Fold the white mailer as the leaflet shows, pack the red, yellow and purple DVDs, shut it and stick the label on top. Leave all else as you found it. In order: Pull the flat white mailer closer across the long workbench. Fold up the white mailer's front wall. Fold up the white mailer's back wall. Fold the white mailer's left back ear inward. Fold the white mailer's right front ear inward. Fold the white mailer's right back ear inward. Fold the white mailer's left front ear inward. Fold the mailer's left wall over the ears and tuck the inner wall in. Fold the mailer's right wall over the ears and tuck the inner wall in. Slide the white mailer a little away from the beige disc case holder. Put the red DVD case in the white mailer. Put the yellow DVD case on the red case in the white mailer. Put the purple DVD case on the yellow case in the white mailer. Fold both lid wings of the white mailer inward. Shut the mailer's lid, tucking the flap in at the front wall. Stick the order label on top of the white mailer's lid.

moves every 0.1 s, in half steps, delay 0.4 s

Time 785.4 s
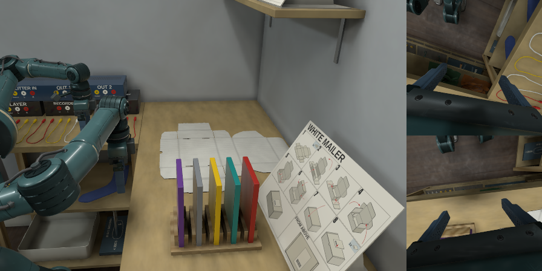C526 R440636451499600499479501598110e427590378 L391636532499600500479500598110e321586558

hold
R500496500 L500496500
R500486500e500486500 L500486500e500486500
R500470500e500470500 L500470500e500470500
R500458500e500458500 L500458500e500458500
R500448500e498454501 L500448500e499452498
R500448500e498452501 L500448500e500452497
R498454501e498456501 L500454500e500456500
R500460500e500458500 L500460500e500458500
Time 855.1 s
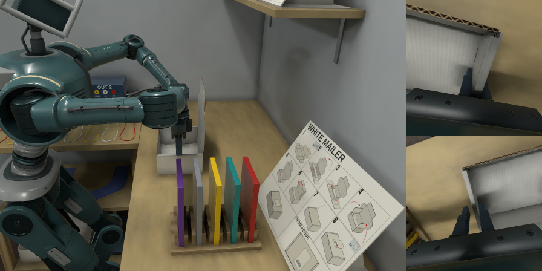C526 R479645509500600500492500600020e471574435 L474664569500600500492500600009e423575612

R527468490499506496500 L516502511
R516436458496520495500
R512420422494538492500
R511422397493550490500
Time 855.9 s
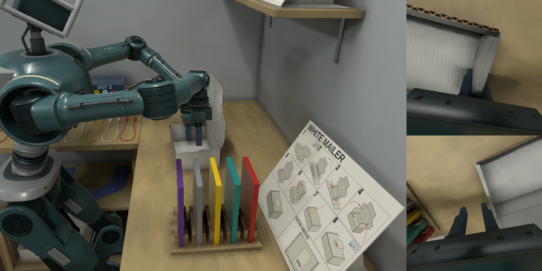C526 R494633504504600496503504600030e470569437 L483664575500600501483499598009e426575610

R526442394490558490500e467468445
R537452398490560490500
R547466405490562490500
R557476413492562489500
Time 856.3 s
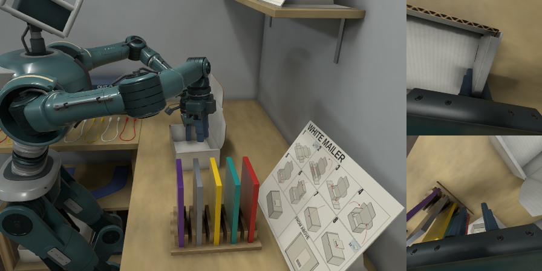C526 R497619483509599490537506593030e465560419 L483664575500600501483499598009e426575610

R568490420490562487500
R575500427490564487500
R579506432489564488500
R575506437490560490500
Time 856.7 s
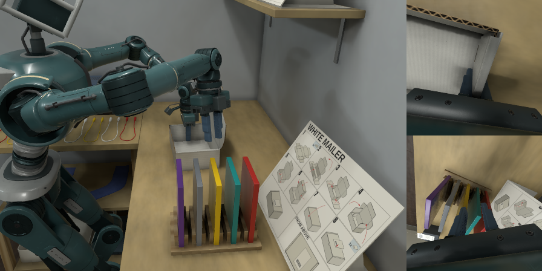C526 R506608460509597478577507564030e459555410 L483664575500600501483499598009e426575610

R550504460494538492500
hold
hold
hold
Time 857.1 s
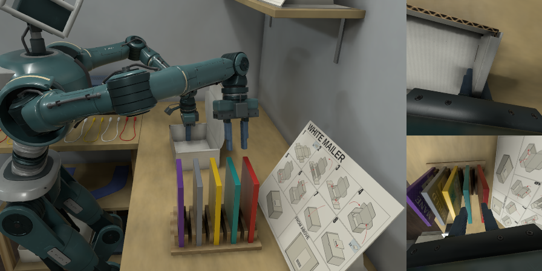C526 R520608446506595469596503528030e461556412 L483664575500600501483499598009e426575610

hold
R501502502500500500500
hold
hold
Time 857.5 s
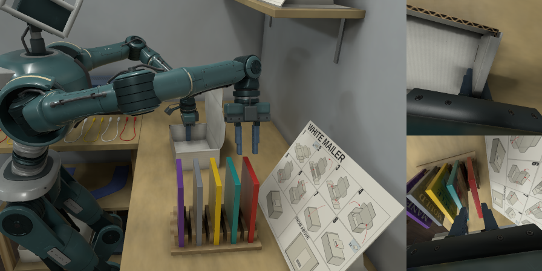C526 R526608441504594466599500511030e463557416 L483664575500600501483499598009e426575610

R500500503
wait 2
R508520487500502500500
R513538473
R512550469500502500500
R508548474
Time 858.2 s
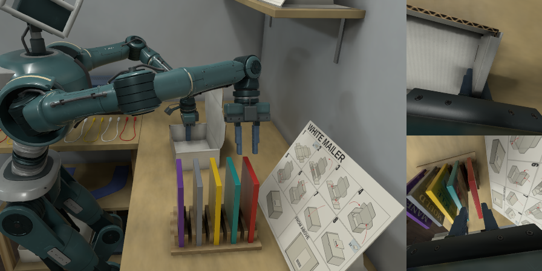C526 R526608442504594466599500511030e463557416 L483664575500600501483499598009e426575610

R505550479e500512490
R502546483e502512493
R500528490
hold
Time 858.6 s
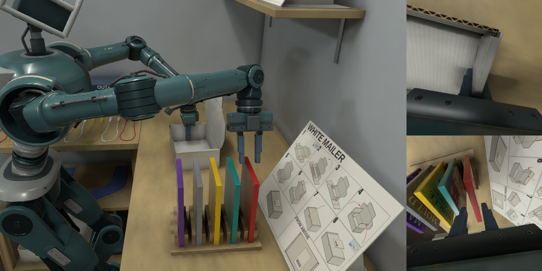C526 R528614437503594466599500510030e463560414 L483664575500600501483499598009e426575610

R500500500
R501500502500500500480
hold
hold
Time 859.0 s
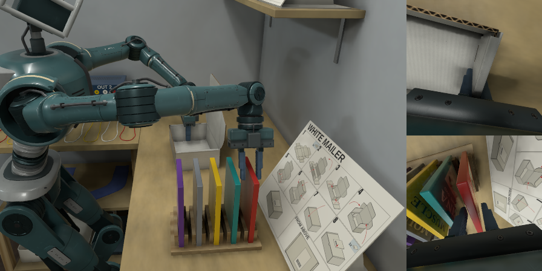C526 R528623434503594466599500510030e463563412 L483664575500600501483499598009e426575610

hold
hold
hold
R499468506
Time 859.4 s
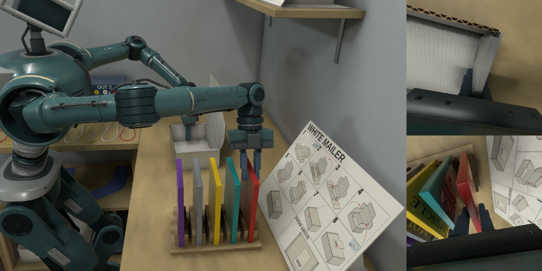C526 R528623434503594466599500510016e463563412 L483664575500600501483499598009e426575610

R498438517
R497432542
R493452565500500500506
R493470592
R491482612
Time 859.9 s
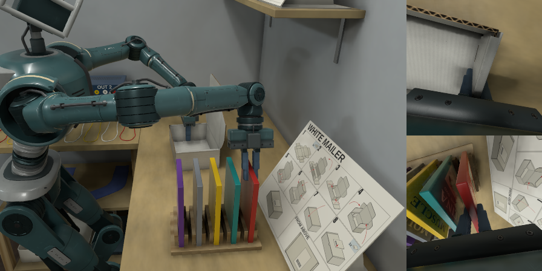C526 R528623434503594466599500510014e463563412 L483664575500600501483499598009e426575610

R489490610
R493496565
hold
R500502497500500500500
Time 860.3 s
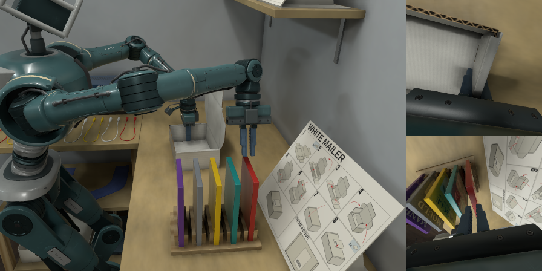C526 R527611444504594466599500510010e465558420 L483664575500600501483499598009e426575610

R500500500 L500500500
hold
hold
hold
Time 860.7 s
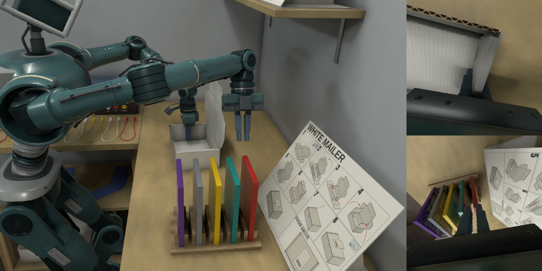C526 R525609461503594466600500510010e467557430 L483664575500600501483499598009e426575610

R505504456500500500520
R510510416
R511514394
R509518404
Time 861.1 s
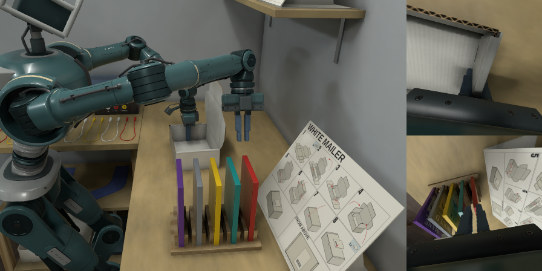C526 R525609461504594466599500510010e467557430 L483664575500600501483499598009e426575610

R508530430
R505546456
R504556472
R503554478500502500500
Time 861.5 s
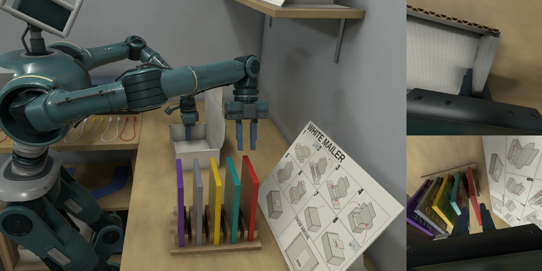C526 R527611448503594466599500510028e465558421 L483664575500600501483499598009e426575610

R500534487
R499512496
hold
R500500500500500500480
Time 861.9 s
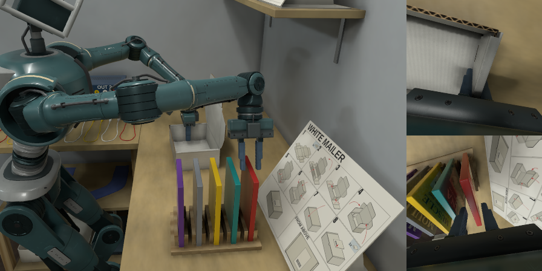C526 R528618437503594466599500510030e464562414 L483664575500600501483499598009e426575610

hold
hold
hold
hold
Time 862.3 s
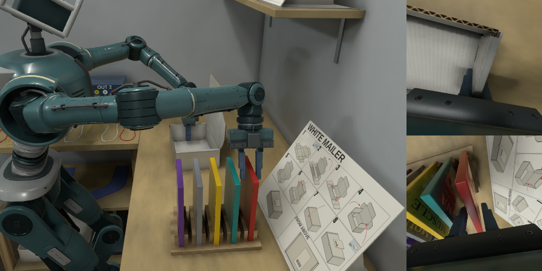C526 R528623435503594466600500509030e464564413 L483664575500600501483499598009e426575610

hold
hold
hold
hold
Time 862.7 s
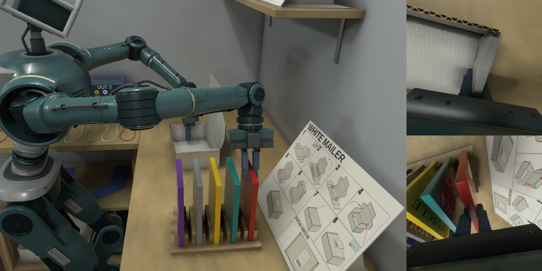C526 R528623435503594466600500509014e464564413 L483664575500600501483499598009e426575610

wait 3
R499468506
R498438517
R495430541
R493450565
R492468590
R491482612
R488488618500498500500e516488582
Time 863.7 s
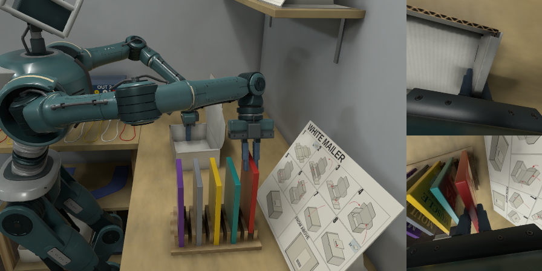C526 R528615437503594466600500509014e463562414 L483664575500600501483499598009e426575610

R487490614502494499500
R483488588503484498500
R478490558505472496500
R475490523508456494500
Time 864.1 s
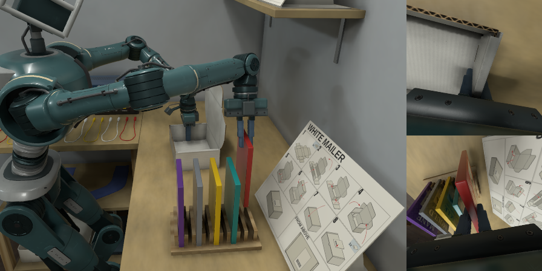C526 R526609457503594466600500509014e466559425 L483664575500600501483499598009e426575610

R472490499510444493500
R468490484511436492500
R467490479511434492500
R466490481511434492500
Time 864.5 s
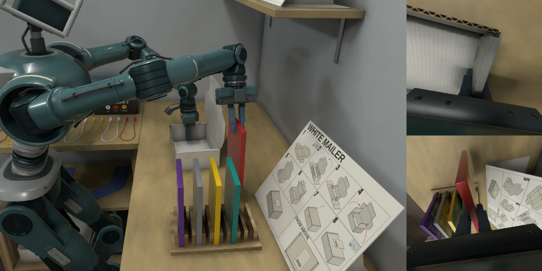C526 R522607473510595469597498524014e467556435 L483664575500600501483499598009e426575610

R466490481511434492500
R463490480511434492500
R463490480511434492500e452518419
R463490480510434490500
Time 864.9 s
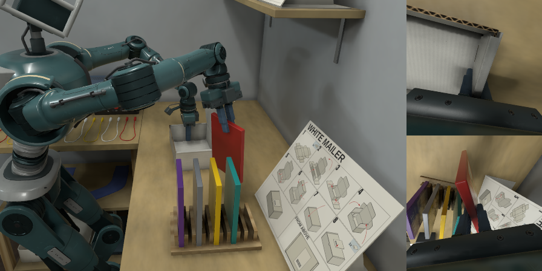C526 R516605470527595486576489564014e462555417 L483664575500600501483499598009e426575610

R461490481510434490500
R462492489511436492500
R464494502515442494500
R471502531526454495500
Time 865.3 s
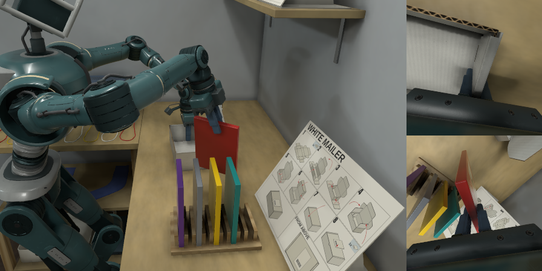C526 R508603466534594509537478590014e454558398 L483664575500600501483499598009e426575610

R480510564536468498500
R490520597544482502500e515524506
R495526618548494507500e529518523
R498538621543498508500
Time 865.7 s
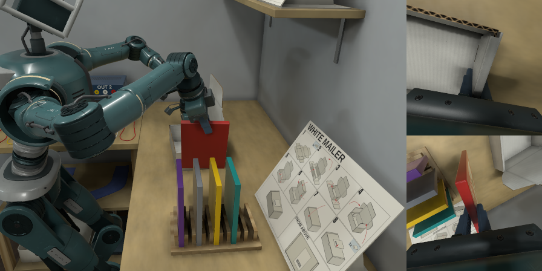C526 R501602465531590530499469595014e444565386 L483664575500600501483499598009e426575610

R497546614535500507500
R496556605526500505500
R494562599520500503500
R493566595517500502500
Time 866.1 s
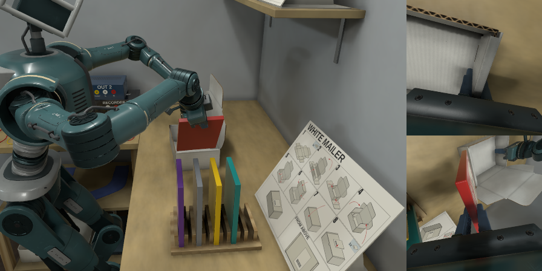C526 R498606486523575562486439578014e446570386 L483664575500600501483499598009e426575610

R493564592514502502500
R494560582510502503500e540524565
R492550573507500502500e533520558 Le500498500
R493542558e524522549
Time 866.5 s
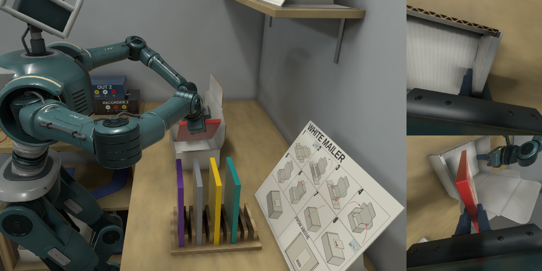C526 R497616505521564574487427567014e455576395 L483664575500600501483499598009e426575610

R495536546503500500500e518524541
R494532542e515522536
R493532540e513526538
R494528542e513524540
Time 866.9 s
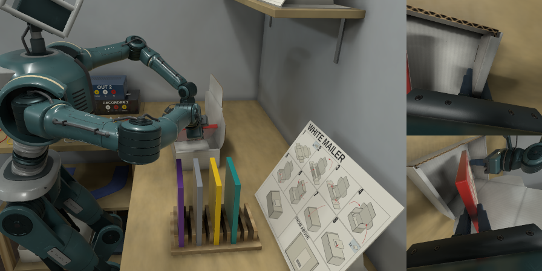C526 R495628522520559578489422561014e463581408 L483664575500600501483499598009e426575610

R496528538
R496518525
hold
hold
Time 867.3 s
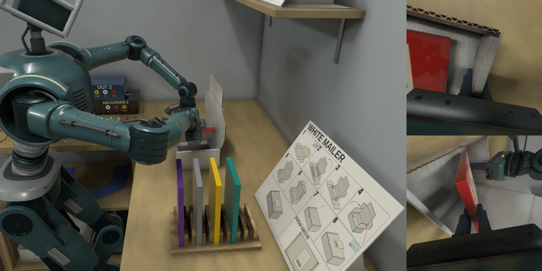C526 R494635531520558579489421560014e467586416 L483664575500600501483499598009e426575610

hold
R500502503494500499515
R499506508489500498531
R499510506482500496500
R500512500476500495531
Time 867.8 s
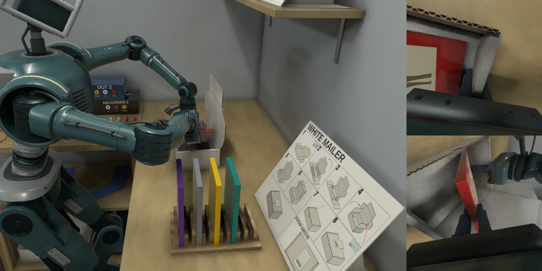C526 R493639537520558579489421560014e468590421 L483664575500600501483499598009e426575610

R500514497469500495500
R500518497466502495525
R499522496464502495500
R499526496462500493515
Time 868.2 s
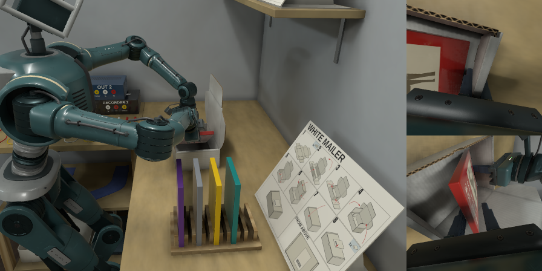C526 R493640538521562576488424564033e469588424 L483664575500600501483499598009e426575610

R500528497462500493500
R500534497464500495500
R502538493464500495500
R500542490462500493500
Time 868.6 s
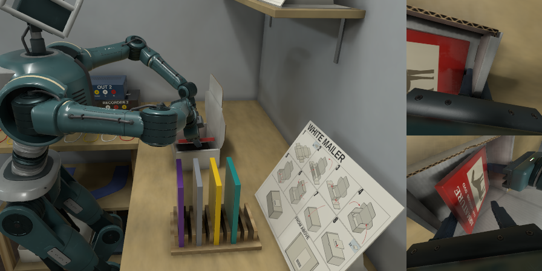C526 R493643537524576561486441579069e471583432 L483664575500600501483499598009e426575610

R500544487462500493500
R500538487466500495500
R502494489478500497500
R500442490
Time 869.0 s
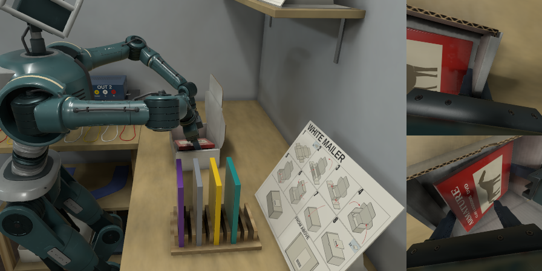C526 R493651536528589536483468593079e472579445 L483664575500600501483499598009e426575610

R502414489500502500500e499446481
R503414480500504500460e497444475
R506422458498514501460
R508430430498526501460
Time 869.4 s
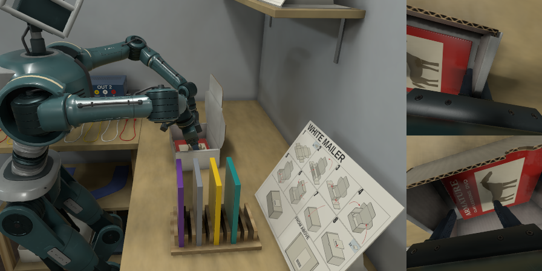C526 R493657533532594515482491598079e471578455 L483664575500600501483499598009e426575610

R513438403500536503463
R512442389500542503500
R513444380498546501500
R513444380497546502500
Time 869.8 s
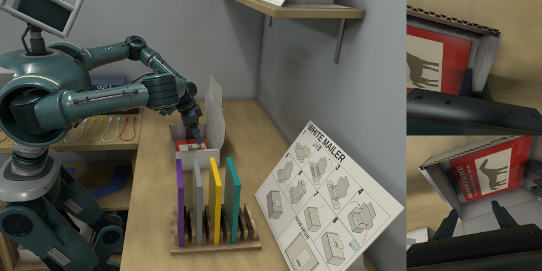C526 R494639528533594512486492599067e470567449 L483664575500600501483499598009e426575610

R513446380497546502500
R513446380497546502500e468470424
R512448382497548502500e465472426
R511450384497548502500e466480433
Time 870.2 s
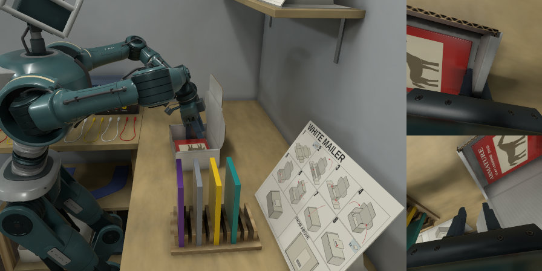C526 R497626507534594502515492599031e468559432 L483664575500600501483499598009e426575610

R512458389497550502500e467488442
R511466394497554502500
R511476400498556504500
R511484407497558502500
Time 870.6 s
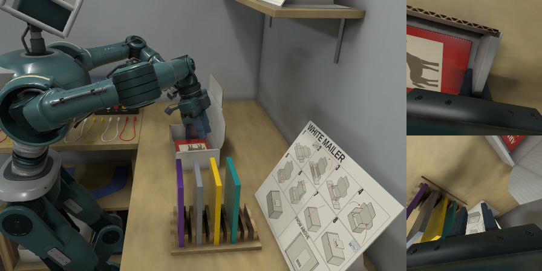C526 R500615482531594490546494589030e462553416 L483664575500600501483499598009e426575610

R510494413497560502500
R509500418497562502500
R509504421497564502500
R508504430497560502500e494502489
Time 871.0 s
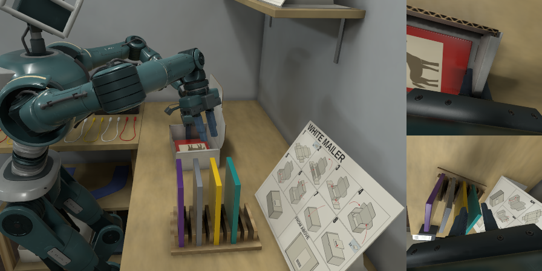C526 R502608460523595478576497565030e455552405 L483664575500600501483499598009e426575610

R505502456497538502500
R502500483
hold
hold
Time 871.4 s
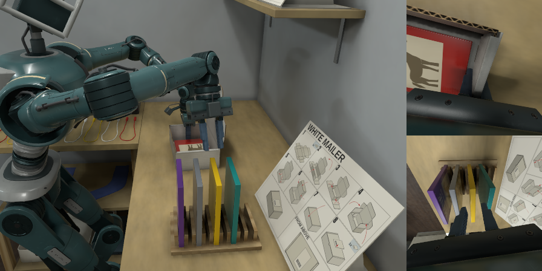C526 R504607445512594469595499532030e453554400 L483664575500600501483499598009e426575610

R500522493
R501544484
R503556480
R503552480
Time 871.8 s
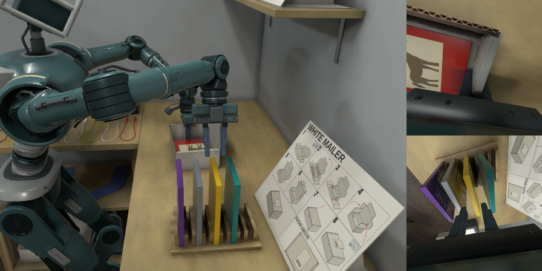C526 R505607437503594466600500509030e453554400 L483664575500600501483499598009e426575610

R502550483
R501544484
R500528490
hold
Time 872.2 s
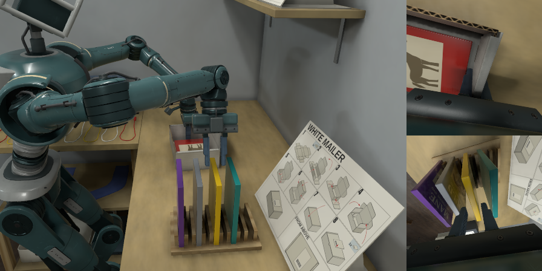C526 R505613435503594466600500510030e453557398 L483664575500600501483499598009e426575610

hold
R500500500500500500480
hold
hold
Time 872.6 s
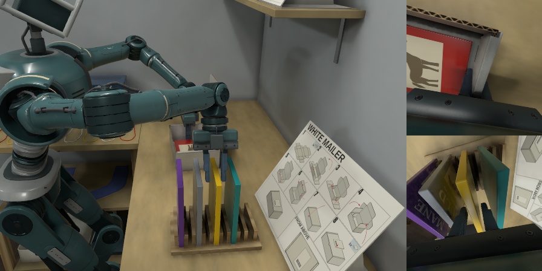C526 R505623431503594466600500510030e453561396 L483664575500600501483499598009e426575610

hold
hold
hold
R500468507
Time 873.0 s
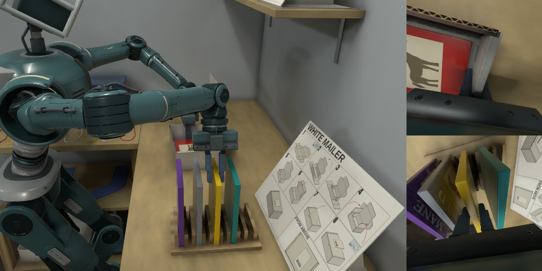C526 R505623431503594466600500510016e452561396 L483664575500600501483499598009e426575610

R499438518
R497432542e505462526
R493450565
R492468593500500500500
R490482614
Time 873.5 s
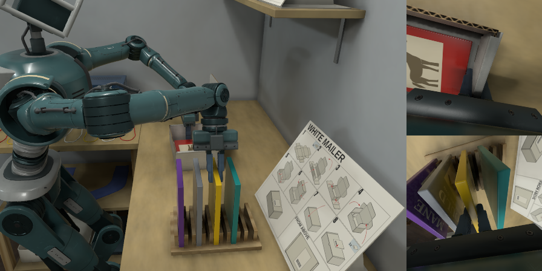C526 R505622431503594466600501510014e452560396 L483664575500600501483499598009e426575610

R489490623
R488490618500498500500
R489490600503488498500
R492490576505478496500
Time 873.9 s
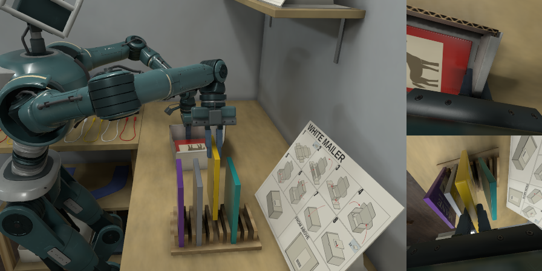C526 R504610444503594466600500510014e456554404 L483664575500600501483499598009e426575610

R495490541508462494500e495488504
R498490514510448493500
R500490493511438492500
R499490486511436492500
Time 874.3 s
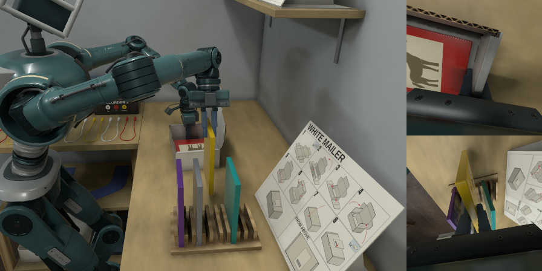C526 R502608468505594466599500513014e462551421 L483664575500600501483499598009e426575610

R497490482511434492500
R498490484510434490500
R496490485510434490500
R495490486510434493500e464524432
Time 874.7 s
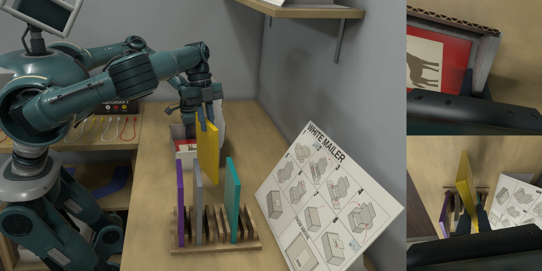C526 R501606473519595477589493545014e460550417 L483664575500600501483499598009e426575610

R494490485510434493500e461524434
R494490485510434490500e459528438
R492492489513434490500
R490492497514436492500
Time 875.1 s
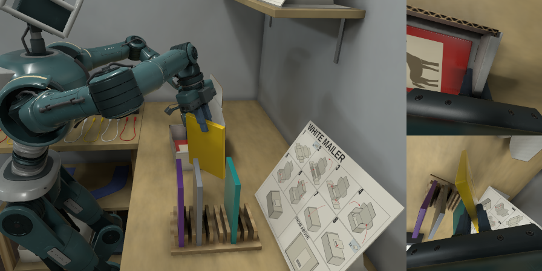C526 R501604470531595494562484577014e454554402 L483664575500600501483499598009e426575610

R494496519522448493500
R496506545532462496500
R498516578543478501500
R501524602548490504500
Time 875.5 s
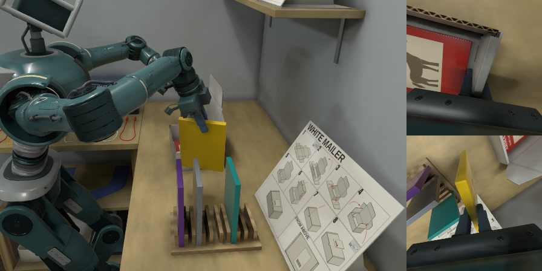C526 R499602467533592521514473595014e446560389 L483664575500600501483499598009e426575610

R501532612545498507500e533526525
R498538611538500507500e540518537
R495546608529500506500
R493554605522500503500
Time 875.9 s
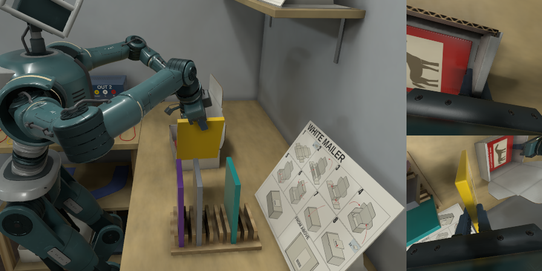C526 R498603476526583549486453587014e444567385 L483664575500600501483499598009e426575610

R492558603518500504500
R491556599515500504500
R493552588511500502500
R490546574508500501500e534520559
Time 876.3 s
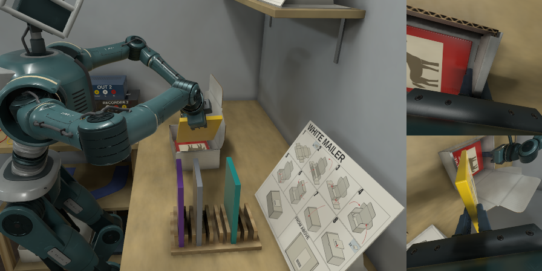C526 R497611498522567571488430571014e452572392 L483664575500600501483499598009e426575610

R491540559506500501500e526514553
R491534549
R494532542
R494530542
